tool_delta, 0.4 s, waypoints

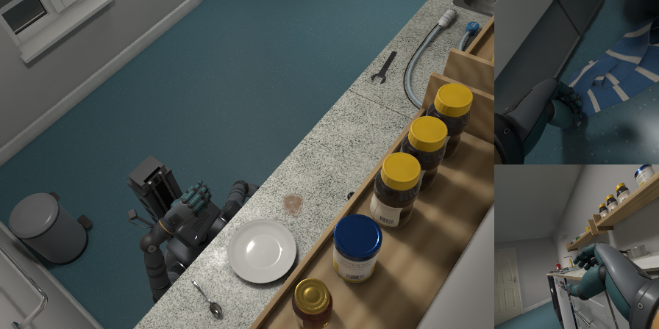R -319 1142 717, 45 13 88, 67 -70 -24, 45, tips 15 17 124, 21 77 125, 4 77 125, -13 77 122, -27 80 109. L -40 2119 972, 0 100 -1, -27 1 96, 9, tips 14 -34 124, 22 -59 126, 4 -59 126, -13 -59 121, -28 -61 109. Camera 2136, -11 82 56, 99 14 0

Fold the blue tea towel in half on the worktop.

R500500500500500500501t500500500i500500500m500500500r500500500l500500500 L500494501500500500535t501518501i499482500m500482500r500481500l501482500
